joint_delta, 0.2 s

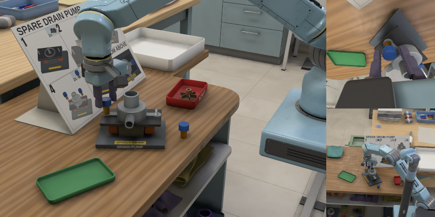R joints -49 50 -9 68 -14 74 28, 519 446 105, 1 0 -100, -14 -99 0, 37. Torso joints 506. Camera -48 1151 547, 43 -78 -46, -87 -49 1

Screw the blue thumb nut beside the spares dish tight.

R530490568516446489276500
